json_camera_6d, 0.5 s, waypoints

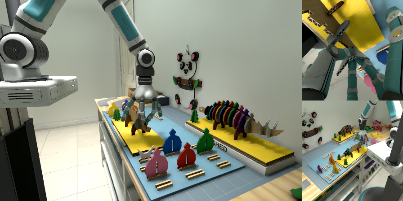R -26 78 711, -1 98 20, 40 18 -90, 8, tips 0 -12 146, 90 -29 145, 7 9 147, -8 10 146, -89 -29 145. Base. Camera 371, -1 -97 -22
{"arm": {"position": [-0.026, 0.078, 0.711], "rotation": [0.914, -0.071, 0.399, 0.405, 0.182, -0.896], "gripper": 0.008, "thumb": [0.000, -0.012, 0.146], "index": [0.090, -0.029, 0.145], "middle": [0.007, 0.009, 0.147], "ring": [-0.008, 0.010, 0.146], "little": [-0.089, -0.029, 0.145]}, "base": [0.000, 0.000, 0.000]}

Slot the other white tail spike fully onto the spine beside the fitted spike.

{"arm": {"position": [-0.026, 0.078, 0.711], "rotation": [0.914, -0.072, 0.399, 0.405, 0.182, -0.896], "gripper": 0.013, "thumb": [0.000, -0.015, 0.146], "index": [0.107, -0.035, 0.134], "middle": [0.009, 0.012, 0.146], "ring": [-0.008, 0.012, 0.147], "little": [-0.107, -0.035, 0.134]}, "base": [0.000, 0.000, 0.000]}
